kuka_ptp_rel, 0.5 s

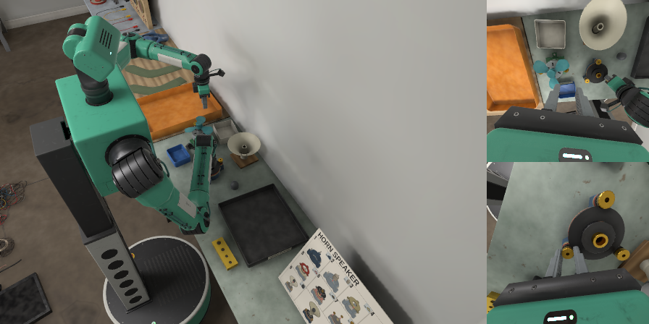R joints 19 -1 -59 89 16 -99 108, 400 93 871, 0 0 -100, 73 68 0, 23. L joints 64 60 -72 119 76 -92 -138, 490 292 1121, 0 1 -100, -26 -96 -1, 31. Torso joints 853. Base. Camera 32 -954 2183, 31 59 -75, 88 -47 0

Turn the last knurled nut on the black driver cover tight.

R: PTP_REL {A1 0.03, A2 -0.08, A3 0.08, A4 -0.16, A5 0.07, A6 -0.04, A7 0.00}
R: GRIP(37.8)
L: PTP_REL {A1 0.01, A2 -0.06, A3 0.00, A4 -0.17, A5 0.02, A6 0.00, A7 -0.11}
